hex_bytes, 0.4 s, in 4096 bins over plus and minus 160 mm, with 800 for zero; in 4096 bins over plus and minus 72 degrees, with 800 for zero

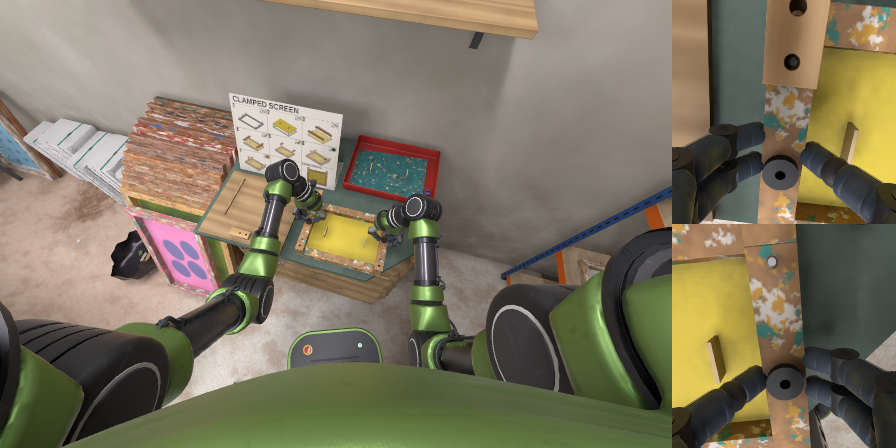R 165 793 362, 3 100 -1, 96 -3 -27, 22, tips 0 -19 144, 12 20 146, -12 20 146. L -93 793 445, -4 100 1, 96 4 -26, 22, tips 0 19 144, 12 -20 146, -12 -20 146. Base. Head -5 62. Camera 859, 0 88 47, 100 0 0

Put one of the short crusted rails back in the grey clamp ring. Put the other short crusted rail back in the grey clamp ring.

80380887D800800800F1B8008008008008008008008008007FD7F887A800800800F16800800800800800800800800800800800800800800
